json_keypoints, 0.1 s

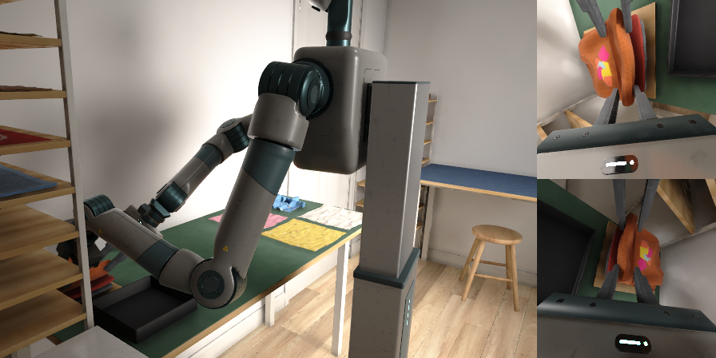R 608 302 875, 49 55 -67, 84 -11 53, 34. L 621 431 875, 59 -2 -81, -80 10 -59, 35. Base. Camera -312 1059 1396, 45 -86 -24, -88 -47 2
{"right": {"points": [548.9, 236.6, 955.8, 585.4, 305.3, 860.5, 630.9, 299.6, 889.2]}, "left": {"points": [550.7, 433.1, 972.6, 599.2, 433.6, 859.5, 643.1, 428.2, 891.4]}, "base": [0.0, 0.0, 0.000]}

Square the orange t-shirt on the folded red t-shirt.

{"right": {"points": [530.7, 231.6, 963.4, 567.3, 300.3, 868.2, 612.7, 294.6, 896.8]}, "left": {"points": [531.2, 435.1, 981.1, 579.7, 435.6, 868.0, 623.6, 430.2, 899.9]}, "base": [0.0, 0.1, 0.000]}
